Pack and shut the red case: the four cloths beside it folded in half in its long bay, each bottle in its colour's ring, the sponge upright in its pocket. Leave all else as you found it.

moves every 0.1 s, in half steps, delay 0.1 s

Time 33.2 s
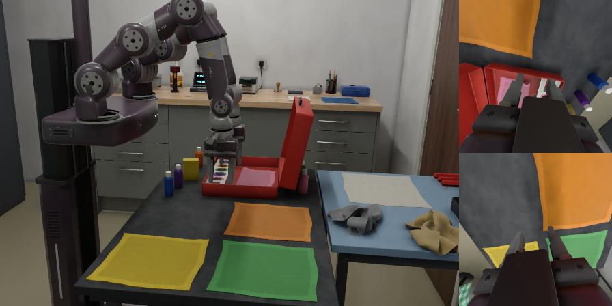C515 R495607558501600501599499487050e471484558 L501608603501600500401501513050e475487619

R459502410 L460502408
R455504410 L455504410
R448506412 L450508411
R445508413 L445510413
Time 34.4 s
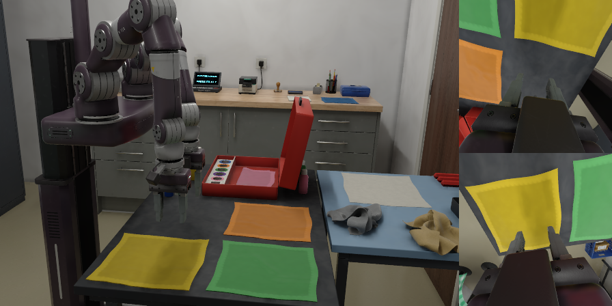C515 R464614504500600501599500487050e454488513 L469615548500600501401500513050e451501586

R463526443 L463526441
R468528451 L469528449
R473530457 L476530458
R476530464 L480530466
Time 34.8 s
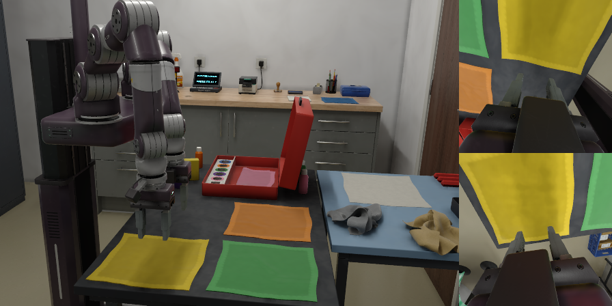C515 R455620491500600501599500487050e447494503 L461620536500600501401500513050e445511580

R482524473 L483526475
R486518480 L486520480
R489512488 L492512487
R494506494 L494506494
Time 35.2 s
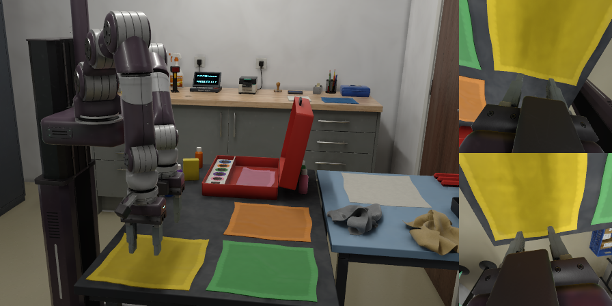C515 R451626484500600500599500487050e444500497 L457626529500600501401500513050e442521577

L496502499
hold
hold
hold
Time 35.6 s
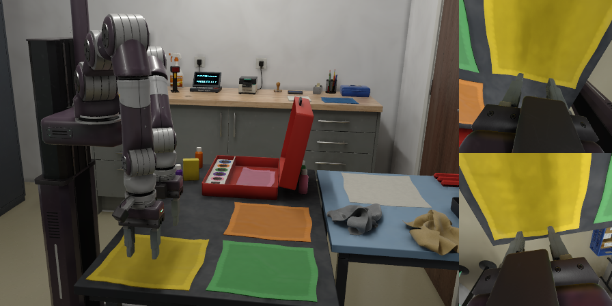C515 R451626484500600500599500487050e443501496 L457627528500600500401500513050e442521577

hold
L499498504
R499498504 L500498506
hold
R499498504
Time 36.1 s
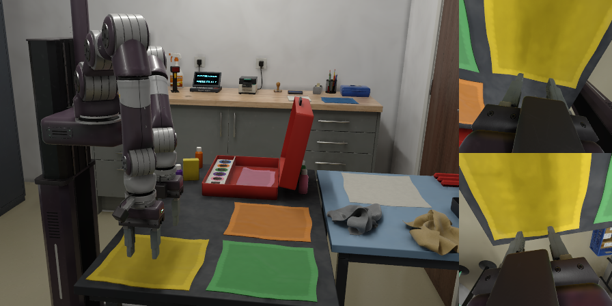C515 R451626484500600500599500487050e443501496 L457627529500600500401500513050e442521577

hold
hold
R497504501 L497504501
R497510501 L497510501
R496522501 L495522502
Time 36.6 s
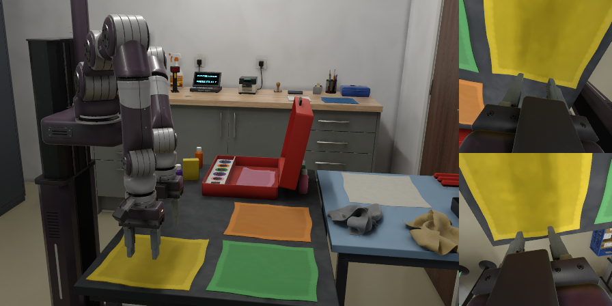C515 R451628484500600500599500487050e444502496 L457628528500600500401500513050e442522577

R496530499 L495530502
R496534501 L495536502
R496532499 L496534501
R497530501 L497532501
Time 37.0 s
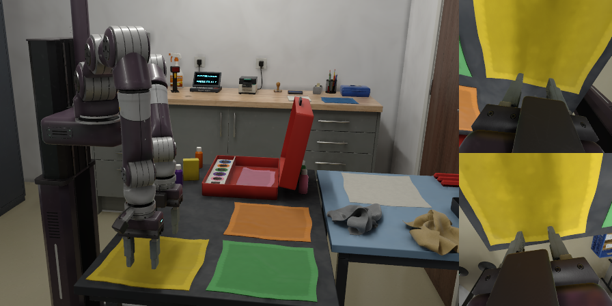C515 R450634483500600500599500487050e444507494 L456634528500600501401500513050e442526576

R499528502 L497528501
R499524502 L499524502
R497520501 L499520502
R497514501 L499514502
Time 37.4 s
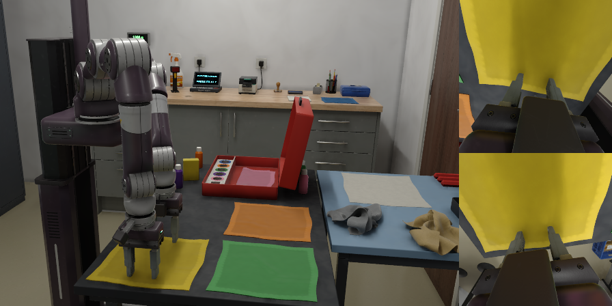C515 R450640483500600500599500487050e445513493 L456640528500600501401500513050e442533576

R499508502 L497508501
hold
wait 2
L499502502
R499504502500500500490 L499504502499502502490
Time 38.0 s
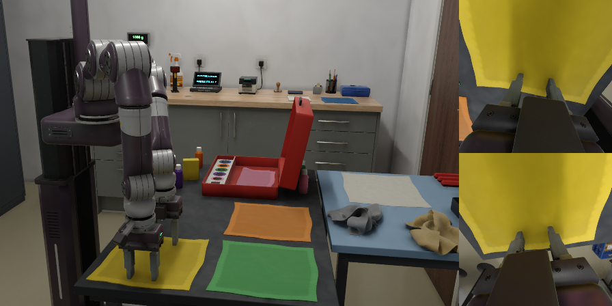C515 R450641483500600500599500487050e445514492 L456642528500600500401500513049e442535576

R499504502500500500490 L497504503499500502490
R499504504500500500490 L499504504500500500490
R499504504500500500490 L499504502500500500490
R499504504500500500490 L499504502500500500490
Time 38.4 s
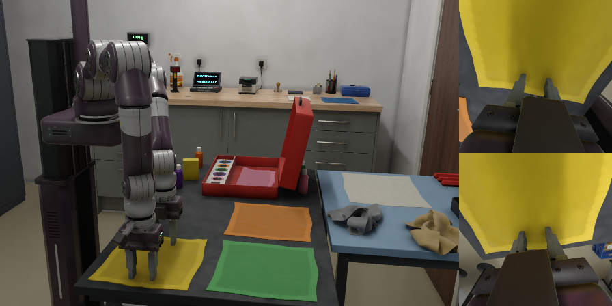C515 R450641483500600500599500487039e445515492 L456642528500600500401500513040e442535576

R499504502502500501490 L499504502500500500490
R499504502502500501490 L499504504500500500490
R499504502500500500490 L499504504500500500490
R499504502500500500490 L499504504500500500490
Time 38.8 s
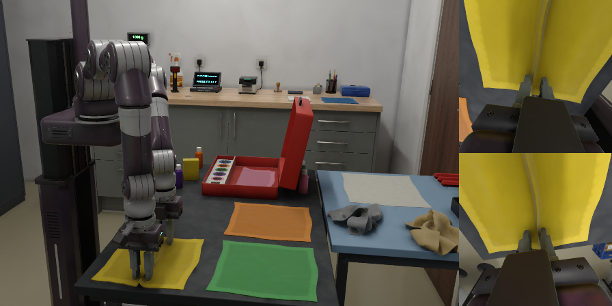C515 R450641483500600500599500487021e445515492 L456642528500600500401500513022e442535576

R499504502500500500493 L499504504500500500494
R497504501500500500494 L499504504500500500494
R497506503 L497504503
hold
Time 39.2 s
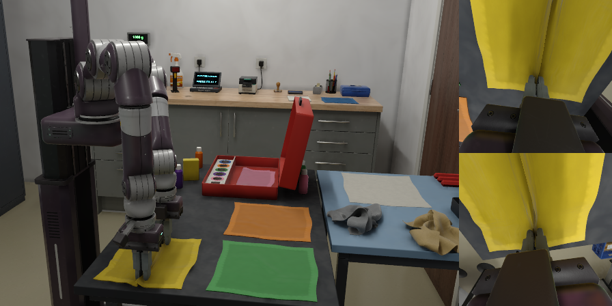C515 R450641483500600500599500487008e445514492 L456642528500600500401500513006e442535576

hold
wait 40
R497500503 L497498503
R497490503 L497490503
R497476503 L497474503500500500495
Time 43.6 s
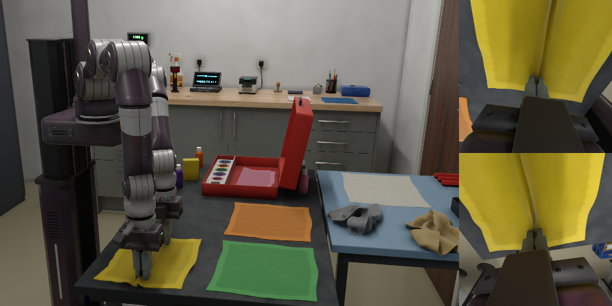C515 R450641483500600500599500487007e445514492 L456642528500600500401500513005e442535576

R497460503 L499458504
R499444502500500500495 L499442502
R499436502 L499434504
R499434502 L499430502
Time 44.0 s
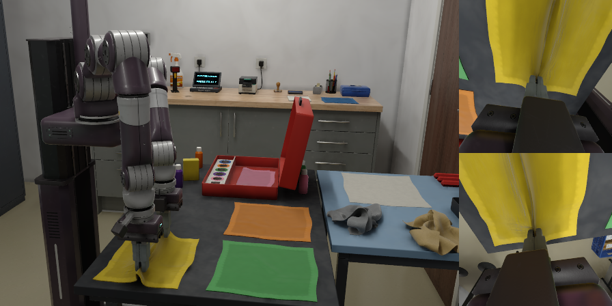C515 R450633483500600500599500487003e444507494 L456634528500600500401500513003e442527576

R499434502 L501434503
R503434503 L503436503
R507436504 L506436506498500499500
R514438509 L513436511494500498500
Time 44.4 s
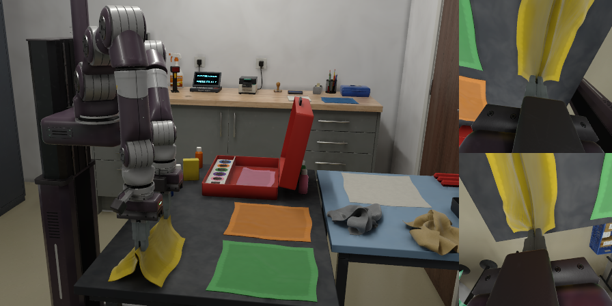C515 R451618483500600500599500487003e441492500 L457619528500600499401500513003e442512579

R519438513 L519436517491500497500
R526438517 L524438521489500494500
R528440522 L528442522487500494500
R529448520 L526450522487500494500
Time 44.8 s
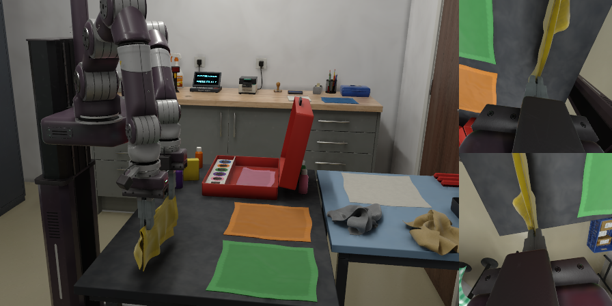C515 R454607486500600500599500487003e441484506 L461607530502600493401503513003e443502583

R524458517 L525458519489500494500
R517472512 L516470514493500496500
R512482508 L509480510497500497500
L504490506499500497500
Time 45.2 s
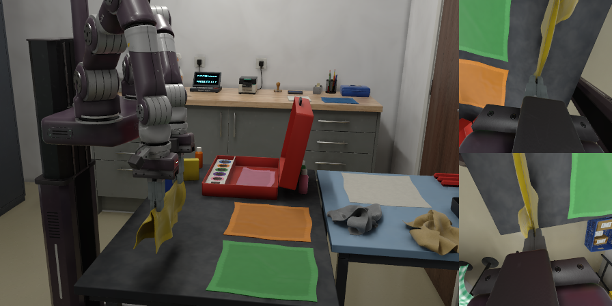C515 R459598489500600500599500487003e442478513 L466599534506599485401507513003e445492588

hold
R497498501
hold
hold
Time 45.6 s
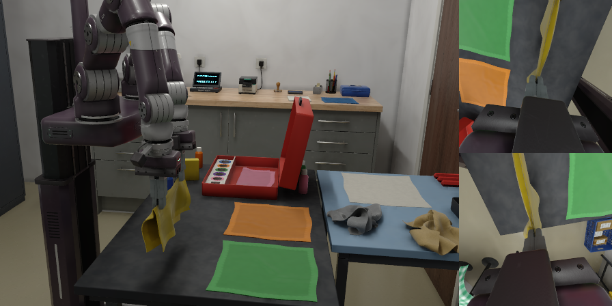C515 R460597489500600500599500487003e442477514 L466598534506599485401508513003e445491589

hold
hold
hold
hold
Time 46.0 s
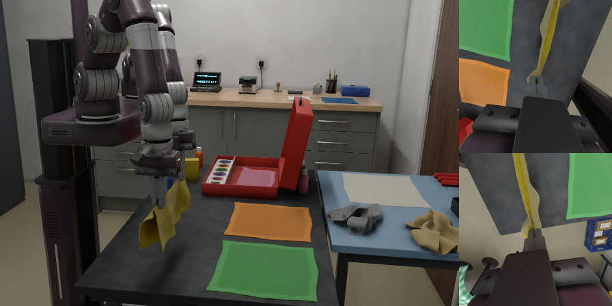C515 R460597489500600500599500487003e442477514 L466598534506599485401508513003e445491589

hold
hold
hold
hold
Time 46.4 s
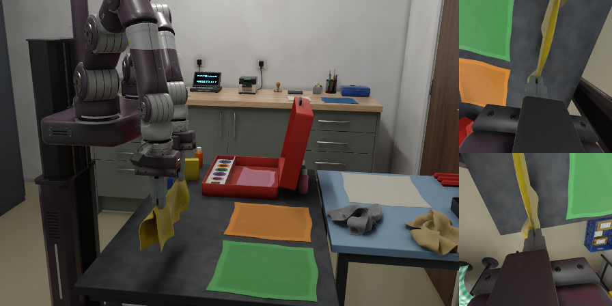C515 R460597489500600500599500487003e442477514 L466598534506599485401508513003e445491589

hold
hold
hold
hold
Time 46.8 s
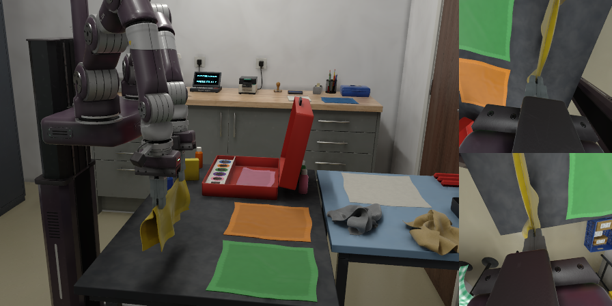C515 R460597489500600500599500487003e442477514 L466598534506599485401508513003e445491589

hold
hold
hold
hold
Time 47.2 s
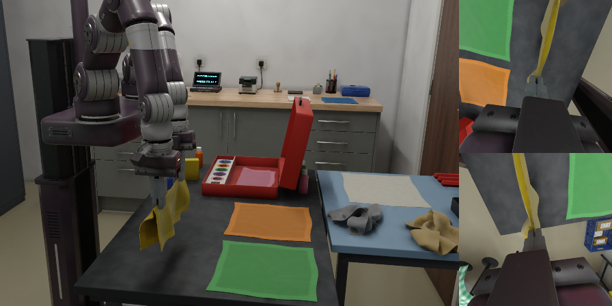C515 R460597489500600500599500487003e442477514 L466598534506599485401508513003e445491589

R502496505 L502498505
R506496508 L506498508
R513496513 L511496517
R519494519 L518494523
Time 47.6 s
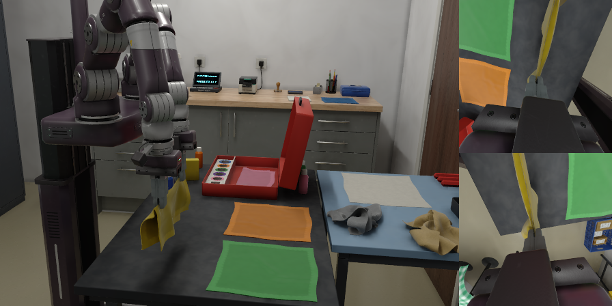C515 R461597490500600500599500486003e442477514 L467598535506599485401508513003e445491589

R526492528 L528492531
R532492536 L536492538
R540490543 L542492544499500497500
R548490550 L546490552499500496500
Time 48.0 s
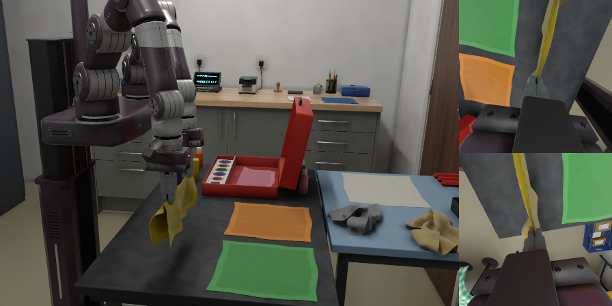C515 R467596495500600500599500487003e445476518 L473597540506599484401508513003e449489592

R554488559 L553488562501498496500
R558488564 L559488569502498494500
R561488574 L561488576503500492500
R561488580 L561490582503500492500
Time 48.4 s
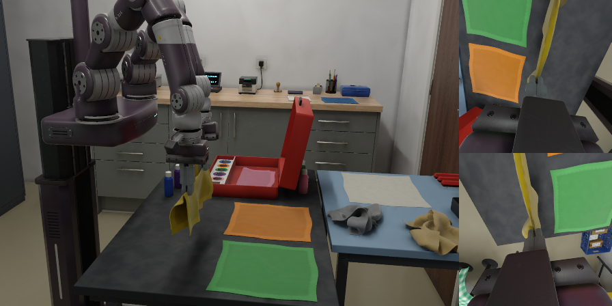C515 R479594508500600500599500487003e453475529 L485595553509598484401511512003e456484601

R558488583 L557490587501498490500
R553490586 L554492590501498490500
R547492590 L547494592500498487500
R541496590 L542496595500500487500
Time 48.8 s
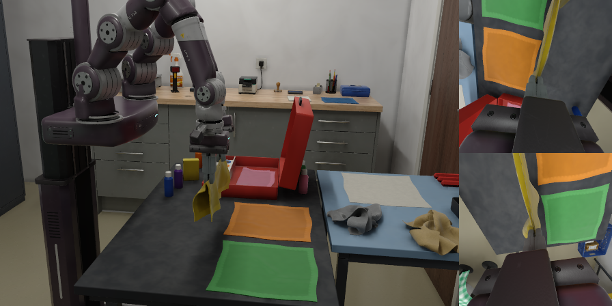C515 R490593523500600500599500487003e457475537 L496593568514598484402516512003e460480608

R538496593499500497500 L536496597499500485500
R533496596 L534496598499498485500
R532496598499500496500 L533496602501498485500
R529498599500500494500 L532496604501498485500
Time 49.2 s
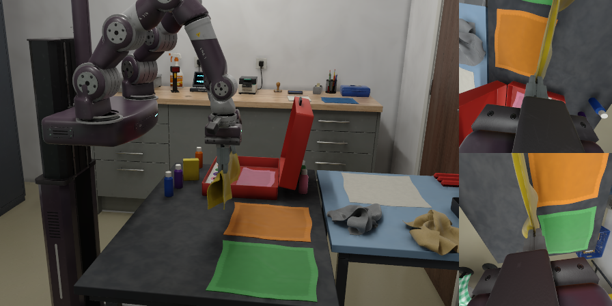C515 R499592545501600499599499487003e462476552 L505593589525595482404527511003e465475620

R529498601499498491500 L533494607503498484500
R526498602499498491500 L534494609506496483500
R526498604499500491500 L532496610510496484500
R526498602499500489500 L530498610510496484500
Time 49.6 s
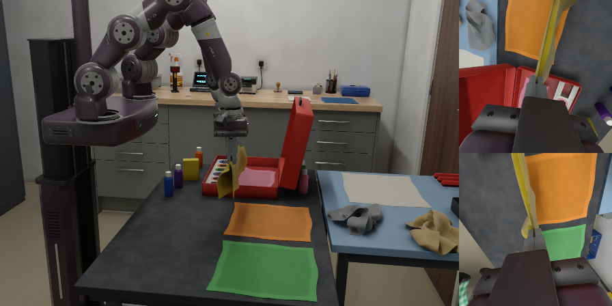C515 R505592563506600498599494487003e463476562 L510592607533593483407535510003e468474629

R526500602499500489500 L529498607511496487500
R527500600500500487500 L527498606512496489500
R527498600498500487500 L529498607515496493500
R528500598498500487500 L529498605515496493500
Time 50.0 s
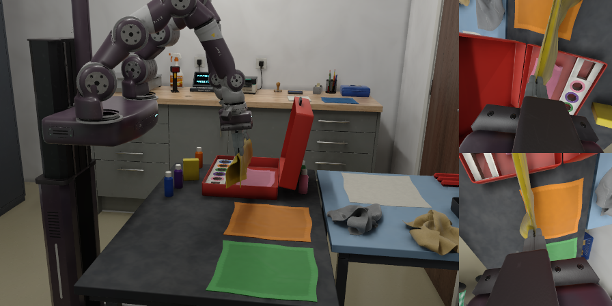C515 R511592585514599498598486487003e463479575 L517592629541590489410542511003e472474641

R529500601497500484500 L531498608515496494500
R528500603496500480500 L530498610511496493500
R528500603497500478500e497516539 L532498610507496492500e500514568
R528500598498500476500e495528564 L531496606503498491500
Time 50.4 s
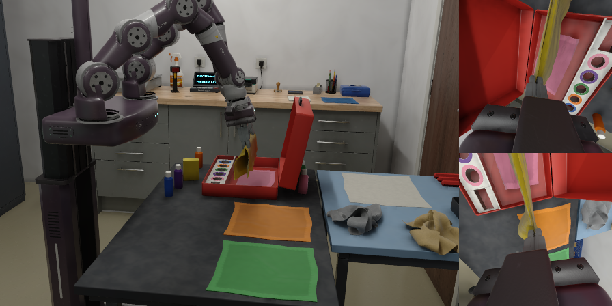C515 R517592606524597496596475487003e463483587 L523593651545589497411545513003e474475653

R529502582496500475500 L533496589501500492500
R533500564495500477500 L536496574498500493500
R538510545496500480500 L543506553498500493500
R544518532498500482500 L548514540498498495500
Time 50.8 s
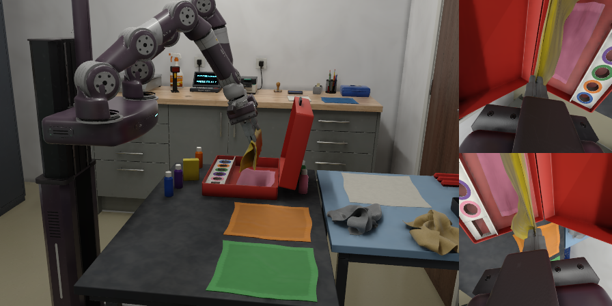C515 R525592627541591495590459488003e462491600 L530593671549587495414549512003e476479668

R546526520497500484500 L552520528499498496500
R544528513496502486500 L550522521499500496500
R536524506498502489500 L542518514499500496500
R529518502499500491500 L532514511
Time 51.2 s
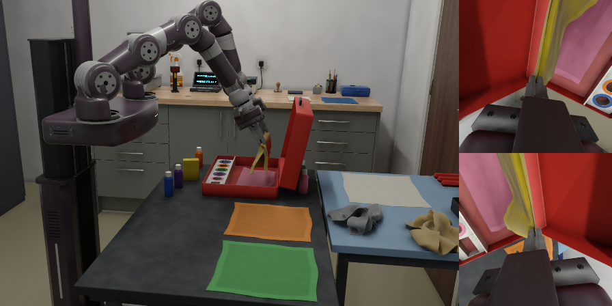C515 R533596632549587494586451489003e465499604 L539598676551586494415551512003e480485671

R520512498 L523506506501498496500
R510508495497502497500 L516502503
R503504492
hold
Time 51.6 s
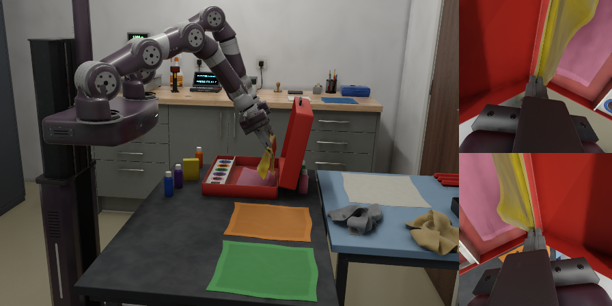C515 R538599633552585494584447489003e467504605 L544600677552585493416553511003e483489672

R497500490498500499500
R497500490
L503496499
hold
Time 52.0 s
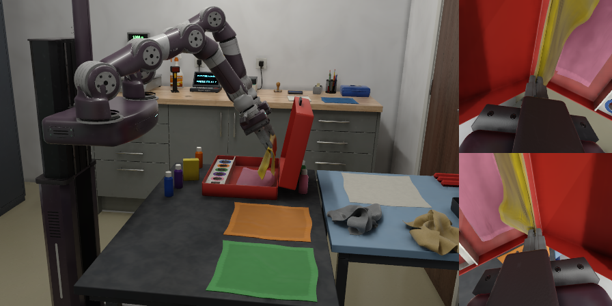C515 R539600633553585494584447489003e467504605 L544600677552585493416553511003e483489672

hold
L502496501
hold
hold
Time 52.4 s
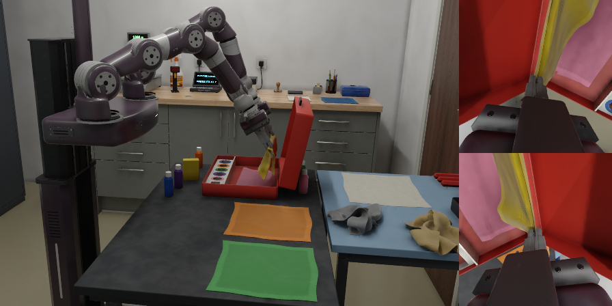C515 R539600633553585494584447489003e467504605 L544601677552585493416553511003e483489672

hold
hold
hold
hold
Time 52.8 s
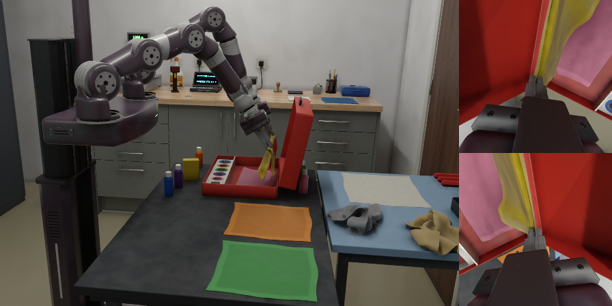C515 R539600633553585494584447489003e467504605 L544601677552585493416553511003e483489672

hold
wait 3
R499502491 L504498499
R503506491 L509502499
R508512490 L513508498
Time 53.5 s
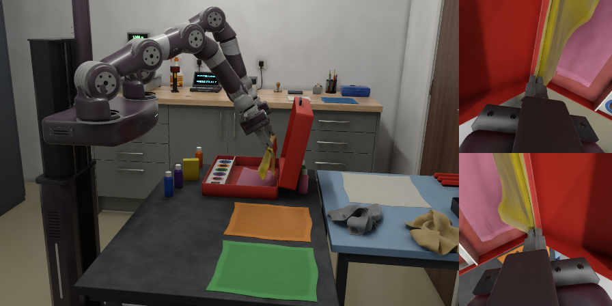C515 R539600633553585494584447489003e467505605 L544601677552585493416553511003e484490672

R510516489 L518512498
R515520488 L520516498
R515526488 L520520498
R512530489 L517524500
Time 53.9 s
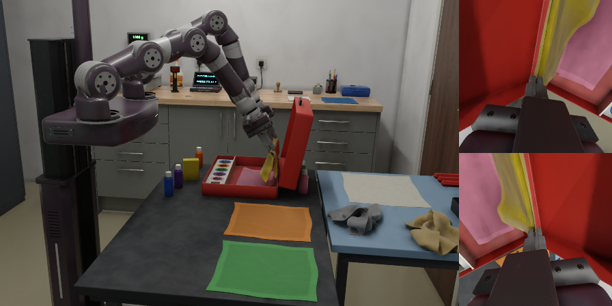C515 R542603633553585494584447489003e469508605 L547604677552585493416553511003e485493672

R506532489 L511528499
R495532490 L500528500
R484532492499502502500 L490524503
R468530495499502504500 L475524506502500501500
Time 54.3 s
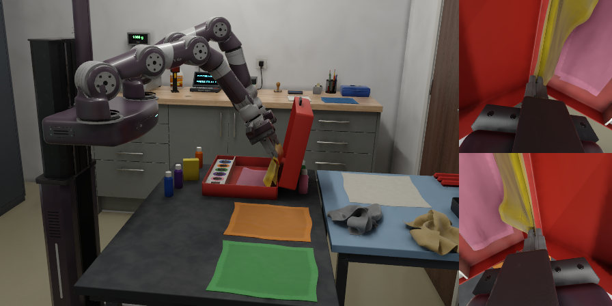C515 R544609632553585494584447489003e471514605 L549610676552585493416553511003e488498672

R455528495499502504500 L462524506
R453528495498502506500 L458522505501498503500
R455526495498500506500 L460522505
R458528494498500506500 L463524504
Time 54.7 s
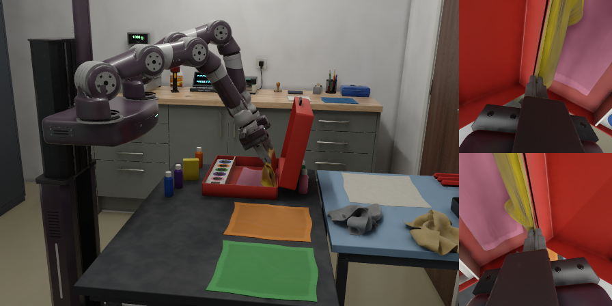C515 R537614634551586494585449489003e469515607 L542616678551586493415552511003e488501674

R458530494498502506500 L466524505502500501500
R458530494498502506500 L466526505503500503500
R460530495498502506500 L466526505502498505500
R460530495498502506500 L466526505
